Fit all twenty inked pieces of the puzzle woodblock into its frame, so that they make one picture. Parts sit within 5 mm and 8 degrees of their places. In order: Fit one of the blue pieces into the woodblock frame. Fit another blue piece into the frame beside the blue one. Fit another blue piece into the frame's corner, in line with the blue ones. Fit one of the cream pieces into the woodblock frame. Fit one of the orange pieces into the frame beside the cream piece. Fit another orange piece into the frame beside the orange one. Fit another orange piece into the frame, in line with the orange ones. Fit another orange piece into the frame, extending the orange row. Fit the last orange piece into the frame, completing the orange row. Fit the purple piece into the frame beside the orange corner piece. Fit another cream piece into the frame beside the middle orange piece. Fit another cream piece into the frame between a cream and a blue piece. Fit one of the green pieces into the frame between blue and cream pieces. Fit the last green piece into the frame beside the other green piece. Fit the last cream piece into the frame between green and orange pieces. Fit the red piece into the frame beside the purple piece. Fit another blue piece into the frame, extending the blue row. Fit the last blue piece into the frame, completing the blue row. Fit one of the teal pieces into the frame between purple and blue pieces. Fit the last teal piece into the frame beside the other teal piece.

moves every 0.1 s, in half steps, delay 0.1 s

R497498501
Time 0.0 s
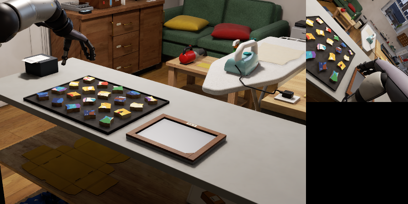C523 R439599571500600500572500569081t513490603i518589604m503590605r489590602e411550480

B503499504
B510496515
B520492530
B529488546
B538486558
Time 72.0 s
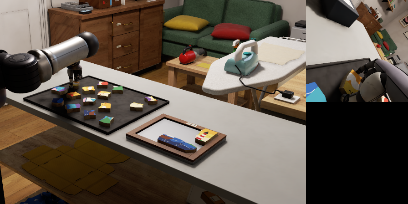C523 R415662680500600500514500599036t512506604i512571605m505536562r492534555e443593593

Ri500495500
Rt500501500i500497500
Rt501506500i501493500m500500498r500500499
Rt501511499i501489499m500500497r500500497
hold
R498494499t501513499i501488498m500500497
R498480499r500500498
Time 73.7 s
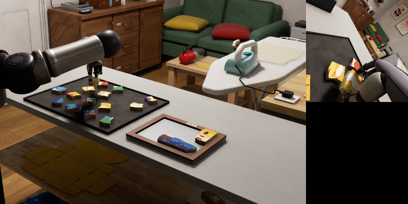C523 R443648656500600501526499596032t512508604i513568605m505537553r492535548e464585569

R623490393498522499500t501513499r500501499
R623492393500522500500
R623494393500522500500
R623494393499522502500
R623496393498524499500
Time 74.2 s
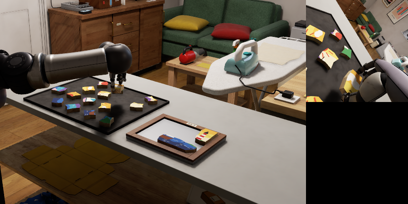C523 R469647634500600501541499591032t512508604i513568605m505538553r492536547e473588541

R623498393498524499500
R623500393498524499500
R623500393498522499500
R623502393500522500500
R623502393500522500500
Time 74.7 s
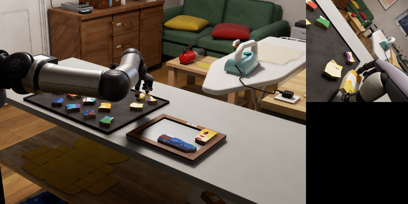C523 R496647611500600500556500583032t512508604i513568605m505538553r492536547e473601518

R623506393498522499500
R618506397498520499500e483522460
R611508403498516499500e485516469
R604508411498514499500
R593508419501512498500
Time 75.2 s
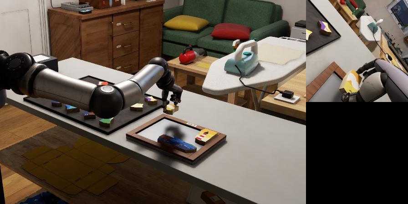C523 R521648589499600500567501574032t512508604i513568605m505538553r492536547e468609507

R582510429501510498500
R571512440501508498500
R558514449498506499500
R547516460498506499500
R533518471
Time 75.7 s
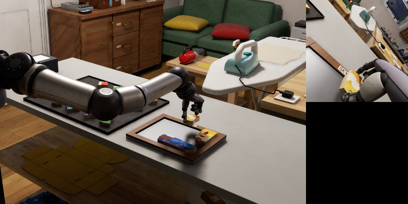C523 R537651574500600500572500570032t512508604i513568605m505538553r492536547e468610506

R519520482
R508514493
hold
hold
hold
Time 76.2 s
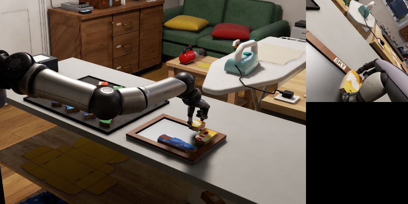C523 R541654571500600500573500569032t512508604i513568605m505538553r492536547e468609507

hold
hold
hold
R497498503
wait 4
R497500501
R497502503
R497504503
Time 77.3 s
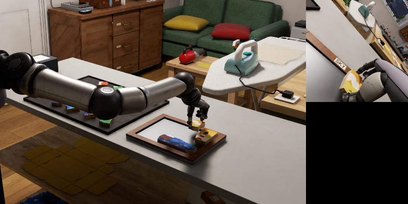C523 R541655572500600500573500569032t512508604i513568605m505538553r492536547e468609507

R497506501
R497508501
R498508499t502513499r499501500
R498510499
R501510498
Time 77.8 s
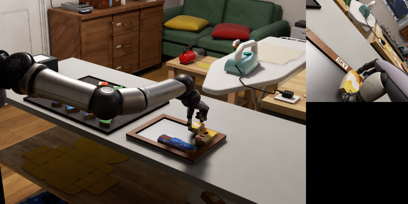C523 R541656572500600500573500569032t513508604i513568605m505538553r491536547e468609507

R501512498
R500512500
R499510502
R501510503
R501506503
